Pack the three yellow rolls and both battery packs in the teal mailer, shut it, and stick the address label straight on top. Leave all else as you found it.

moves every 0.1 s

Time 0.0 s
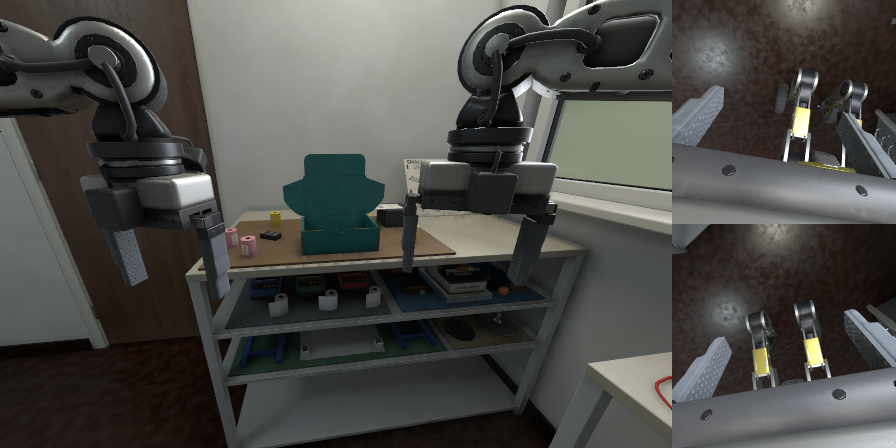C519 R536538310500600500598500478110e589495263 L452541307500600500598500478110e392498269 E513519

hold
R500499500 L500499500
R500495500e500495500 L500495500e500495500
R500490500e500490500 L500490500e500490500
R500486500e500485500 L500486500e500485500
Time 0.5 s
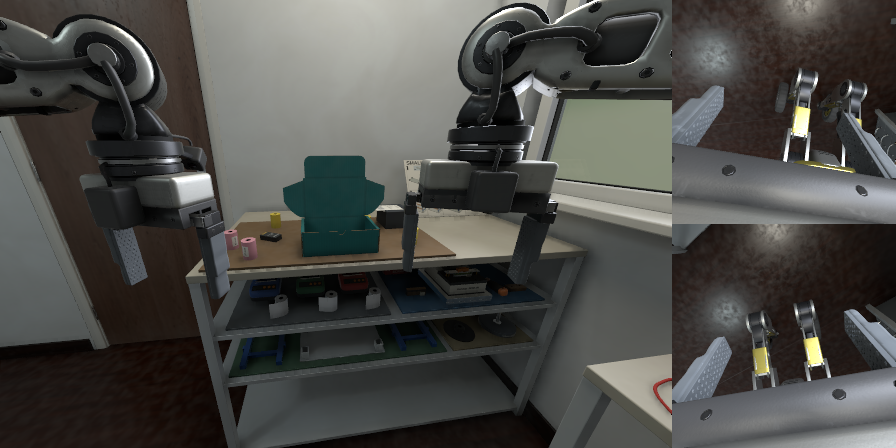C519 R536537310500600500598500478110e589495263 L452540307500600500598500478110e392498269 E513519

R500483500e500482500 L500483500e500482500
R500478500e500480500 L500478500e500480500
R500474500e499479500 L500475500e501478499
R500476500e499479500 L500476500e501478499
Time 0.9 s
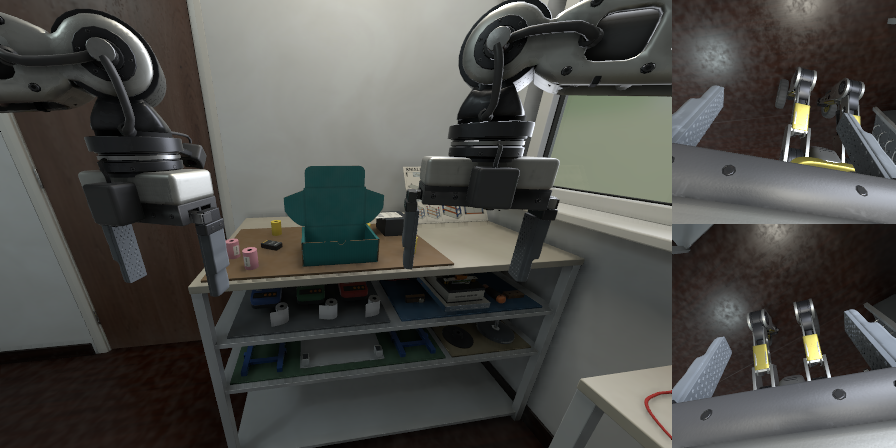C519 R536536310500600500598500478110e589494262 L452539307500600500598500478110e392497269 E513519

R500480500e500479500 L500479500e500480500
R500481500e500480500 L500481500e500480500
R500480500e500480500 L500481500e500480500
R500479500e500480500 L500479500e500480500
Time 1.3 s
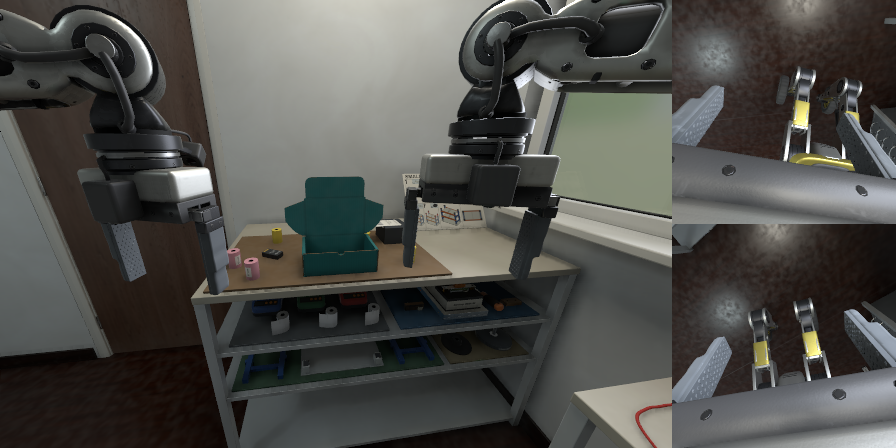C519 R536536310500600500598500478110e589494262 L452539307500600500598500478110e392497269 E513519

R500481500e500480500 L500480500e500480500
R500481500e500480500 L500480500e500480500
R500481500e500480500 L500481500e500480500
R500479500e500480500 L500480500e500480500
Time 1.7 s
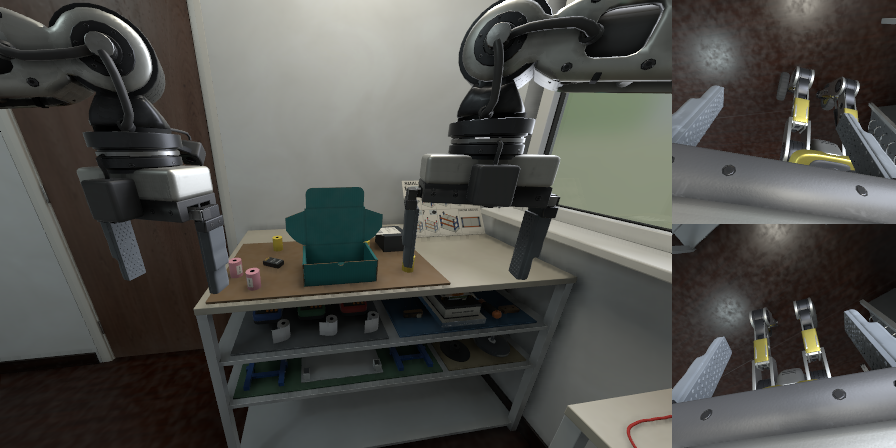C519 R536536310500600500598500478110e589494262 L452539307500600500598500478110e392497269 E513519

R500480500e500480500 L500481500e500480500
R500480500e500480500 L500480500e500480500
R500481500e500480500 L500481500e500481501
R500481500e500480500 L500480500e500481500
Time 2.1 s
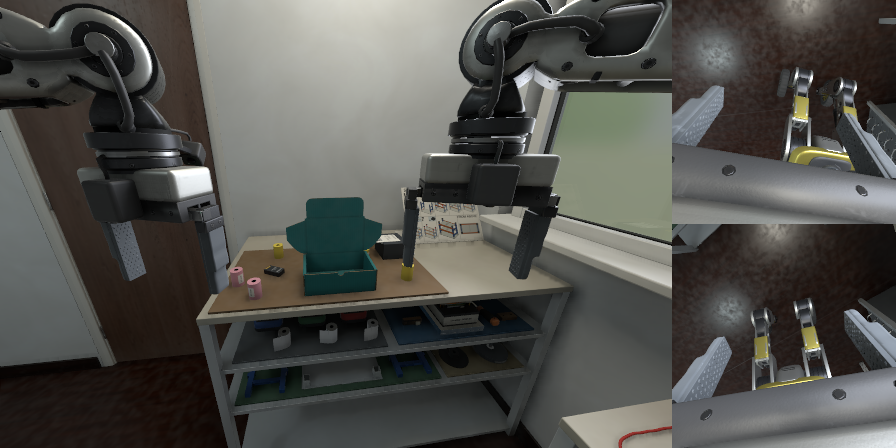C519 R536536310500600500598500478110e589494262 L452539307500600500598500478110e392497269 E513519

R500482500e500481500 L500482500e500481500
R500481500e500481500 L500482500e500481500
R500481500e500481500 L500481500e500481500
R500480500e500481500 L500480500e500481500
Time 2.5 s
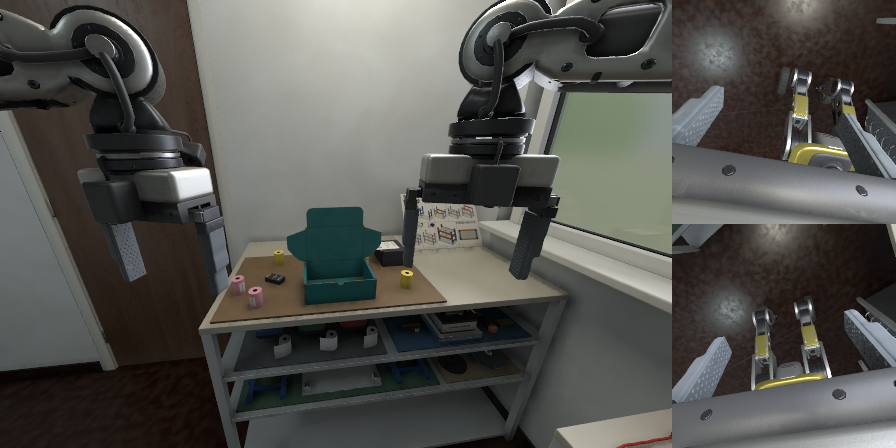C519 R536536310500600500598500478110e589494262 L452539307500600500598500478110e392497269 E513519

R500481500e500481500 L500480500e500481500
R500482500e500481501 L500482500e500481500
R500482500e500481501 L500482500e500481500
R500481500e501481500 L500481500e500481500
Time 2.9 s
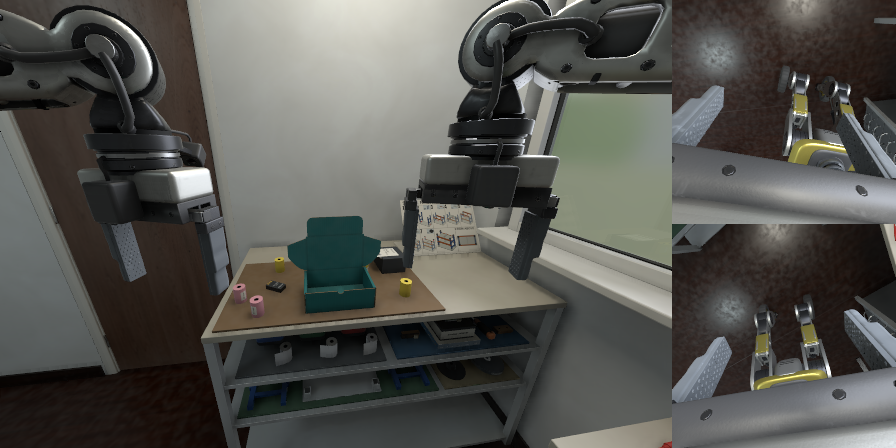C519 R536536310500600500598500478110e589494262 L452539307500600500598500478110e392497269 E513519

R500483500e501481500 L500483500e499482501
R500488500e502483501 L500488500e499484501
R500493500e501490501 L500493500e499490500
hold
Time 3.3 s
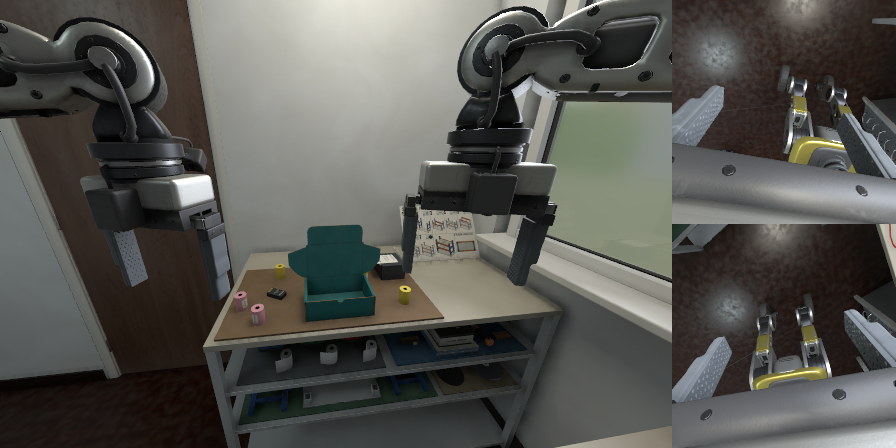C519 R536538310500600500598500478110e590495263 L452541307500600500598500478110e392498269 E513519

hold
hold
hold
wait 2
L499500501
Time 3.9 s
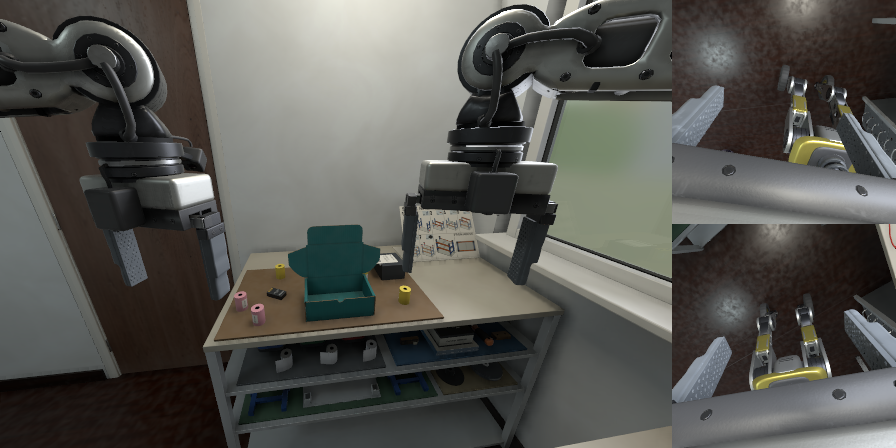C519 R536538310500600500598500478110e589495263 L452541307500600500598500478110e392498269 E513519

L497500502500499499500
L495499504501497499500
L492498505501496498500e496502494
L489499507502496497500e494503491
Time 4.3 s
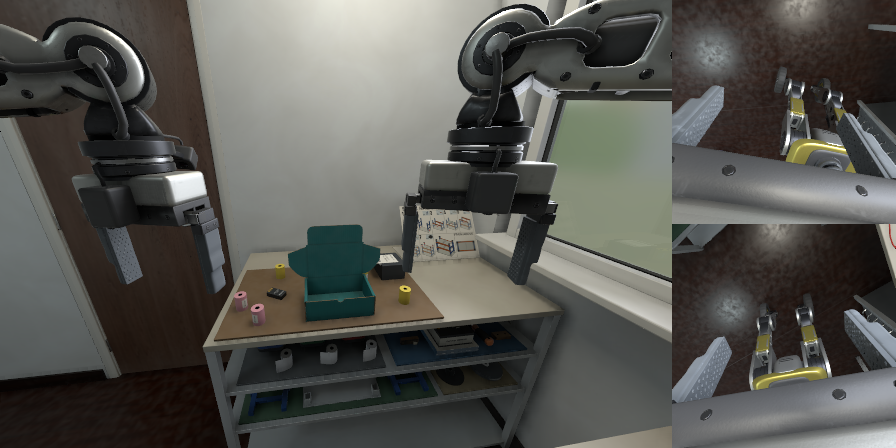C519 R536537310500600500598500478110e589495263 L449540309503600501598498482110e390499268 E513519

L487499508502495497500e492504490
L484499509502493496500e491507490
L482500511502493495500e489509489
L480501511503492495500e488512489
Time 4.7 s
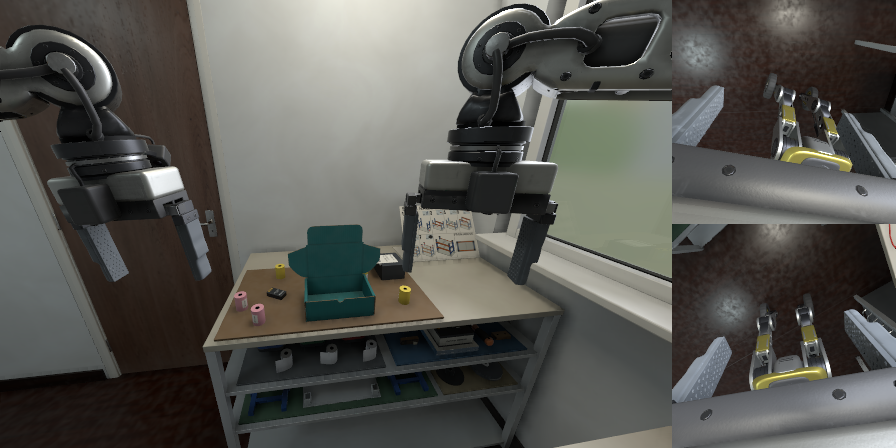C519 R536537310500600500598500478110e589495263 L441540314509599505599491492110e386502263 E513519

L477502512503492494500e487514488
L476504512502492493500e487515488
L475506512502491493500e488517489
L475509513502491493500e488520490
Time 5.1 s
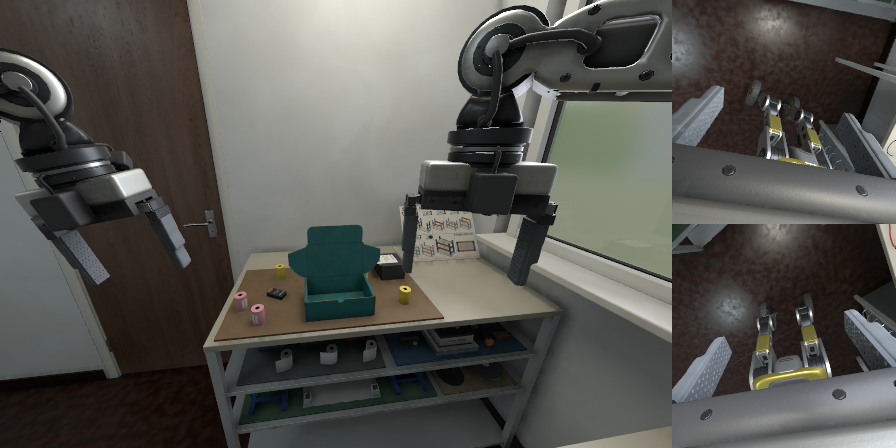C519 R536538310500600500598500478110e590495263 L431543319519598510598480505110e381509258 E513519

L475512513502492492500e488522491
L477515513502493492500e489524493
L479518513501494492500e490525496
L482521514500494492500e492526499
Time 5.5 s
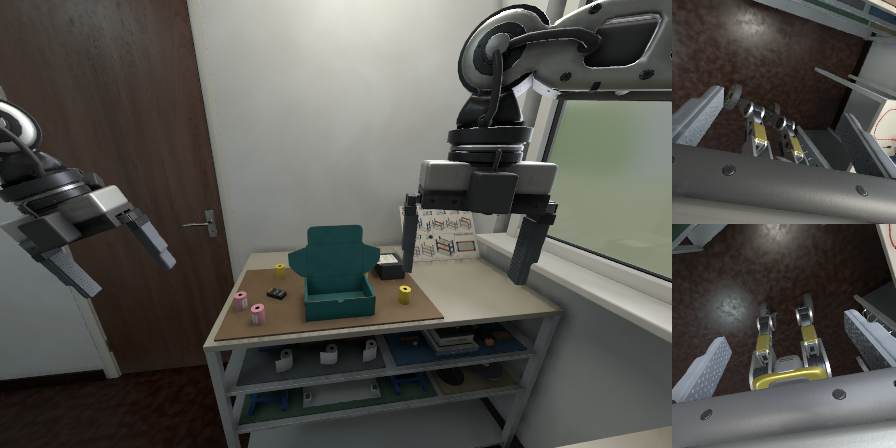C519 R536538310500600500598500478110e590495263 L421550325530594515593468514110e376521255 E513519

L486524515500495493500
L490526515500497493500e495528505
L495528516500498493500e497527509
L500529517500500494500e499526513
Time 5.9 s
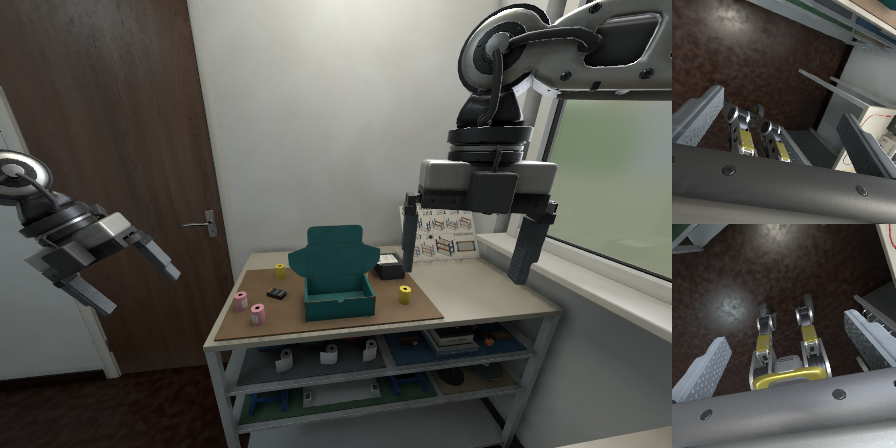C519 R536537310500600500598500478110e590495263 L417562332540590516589457518110e373533257 E513519

L504529518499501496500e502524515
L509529518499502497500e504522518
Re500499499 L514529518500504498500e505519520
L517526518500505499500e506516521
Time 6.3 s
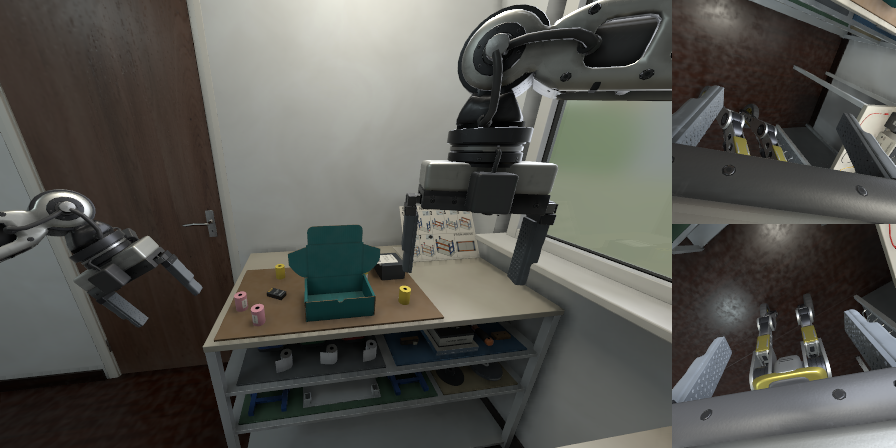C519 R536538310500600500597500478110e590495262 L421574340545588514587453515110e375542265 E513519

L521524520500506501500e509513526
L522523519500506503500e510507525
L521519518502506504500e511503524
L520516517502507505500e512501523
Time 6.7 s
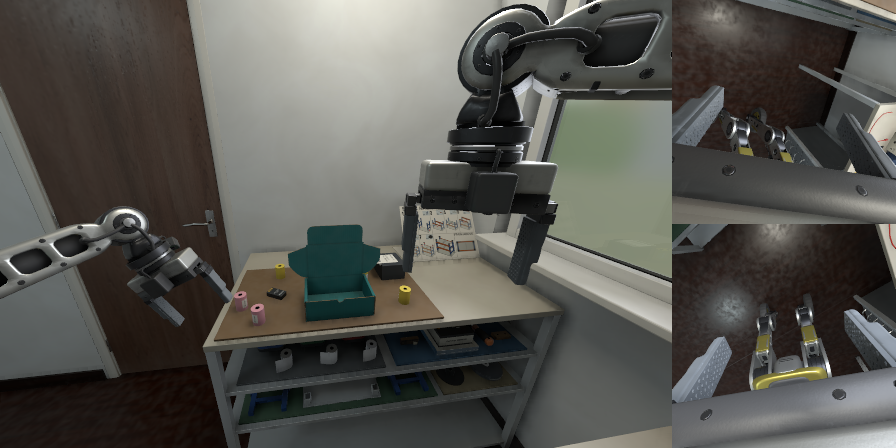C519 R536537310500600500598500478110e589495262 L431584348542590510590457505110e379546276 E513519

R500500500 L518514516502507506500e513497524
L516511516503507508500e513493522
L514508516504507508500e513491521
L512506515504507509500e513491519
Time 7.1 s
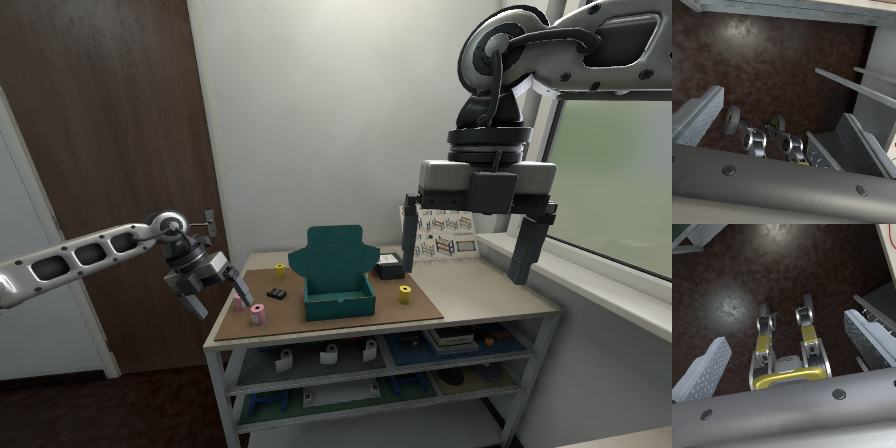C519 R536538310500600500598500478110e589495262 L438588356532594510595468493110e385544286 E513519

Re500500500 L508504514504506509500e513490516
L506501514504505509500e513488515
L503499514504504509500e511486511
L502498512504504509500e511486511
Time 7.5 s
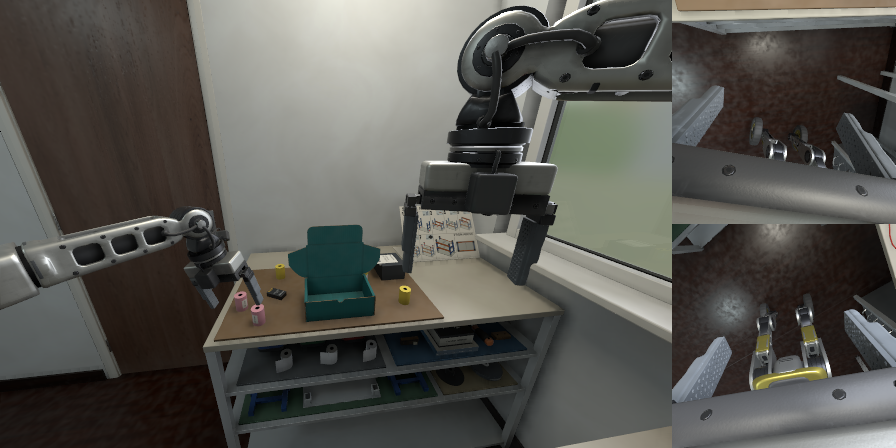C519 R536538310500600500597500478110e589494262 L440588362520597513597483484110e391538292 E513519

L500497511504504509500e509488508
L499496510504503508500e509488508
L498496509503502507500e507489505
L498496508503502505500e505491503
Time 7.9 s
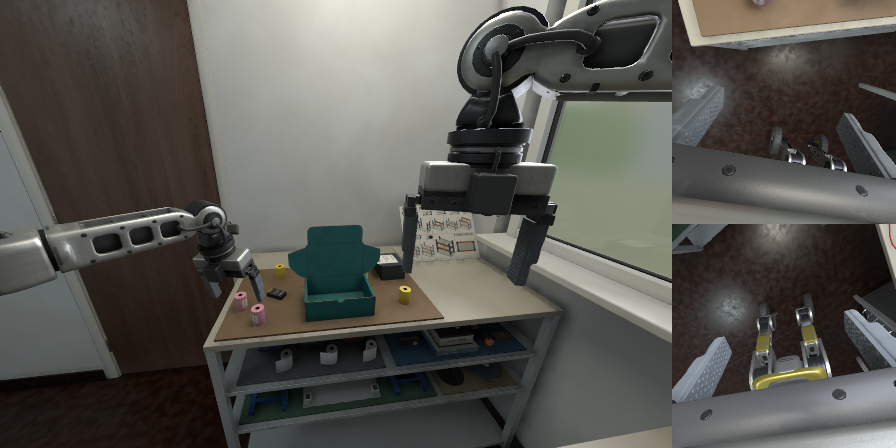C519 R536538310500600500598500478110e589495262 L440587366509598518598495479110e395533296 E513519

L498496507502502504500e505492503
L497497505502501504500e504495503
L498498503e502496501
hold
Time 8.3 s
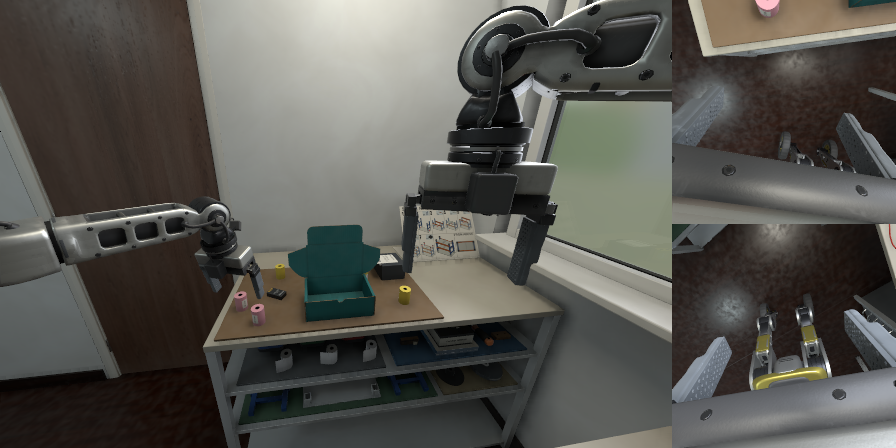C519 R536538310500600500597500478110e589495262 L439586368505598520598500478110e396531297 E513519

hold
hold
R506510505
R513521511
R518531516
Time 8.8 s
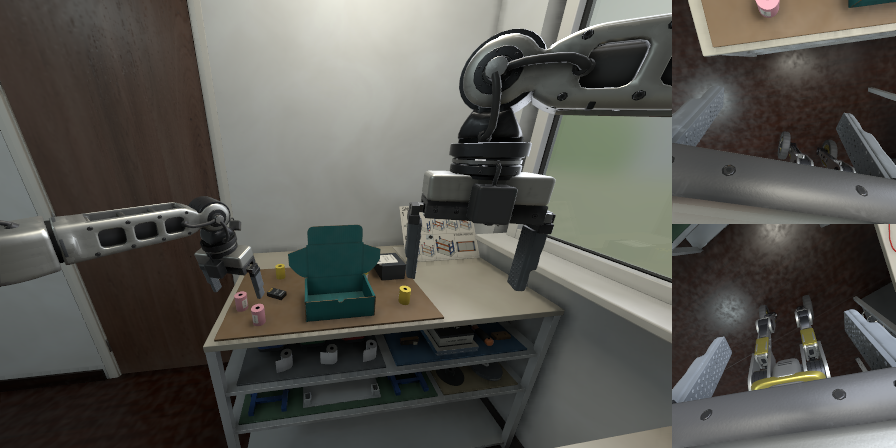C519 R539542312500600500598500478110e591497263 L439586368505598520598500478110e397530297 E513519

R519538517
R518542516
R517544515e510518506
R516544514e508517506
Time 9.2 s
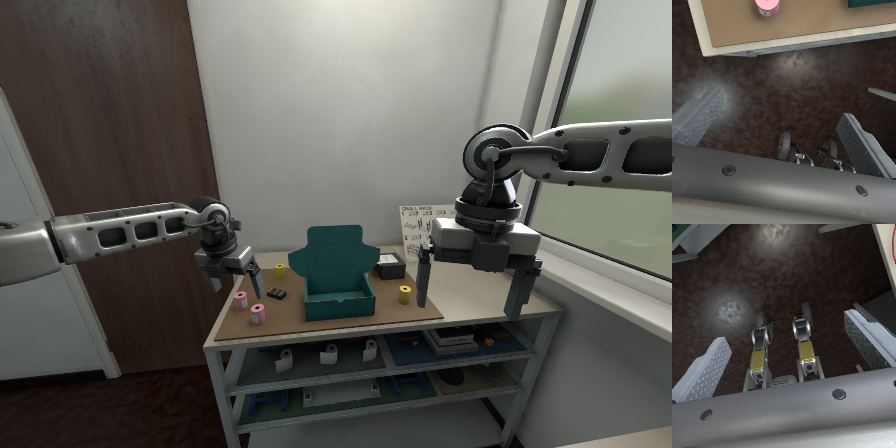C519 R547560320500600500598500478110e596506267 L439586368505598520598500478110e396530297 E513519

R516544513e507519507
R516543514e506520507
R516541514
R513533512
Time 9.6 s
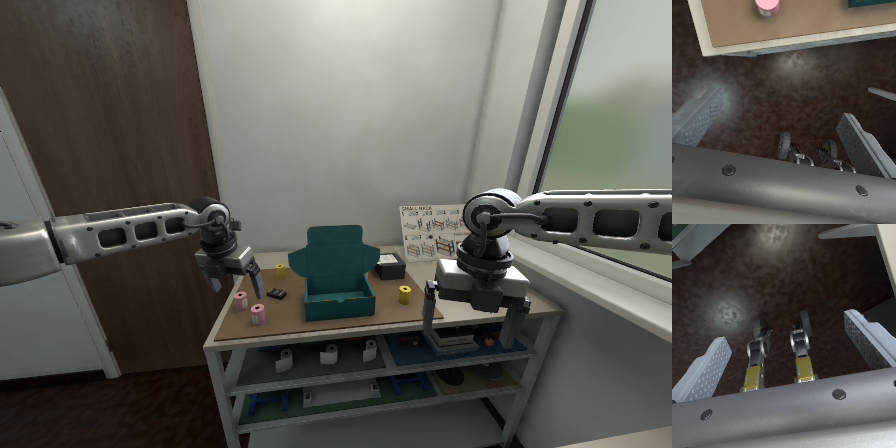C519 R554580326500600500598500478110e599515270 L439586368505598520598500478110e396530297 E513519

R510524508
R505512504
hold
hold
R500500500
